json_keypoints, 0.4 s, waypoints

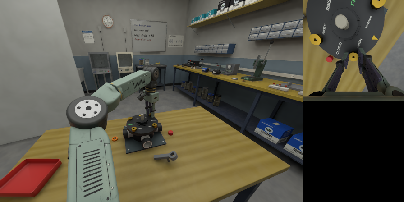R 741 -301 116, 0 0 -100, 98 17 0, 24. Base. Camera 238 -43 468, 80 -42 -43, -46 -89 0
{"arm": {"points": [740.7, -300.3, 235.9, 718.9, -304.6, 115.9, 762.5, -296.9, 115.9]}, "base": [0.0, 0.0, 0.000]}

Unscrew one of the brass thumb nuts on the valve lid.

{"arm": {"points": [740.7, -300.3, 235.9, 713.0, -299.5, 115.9, 768.4, -301.9, 115.9]}, "base": [0.0, 0.1, 0.000]}
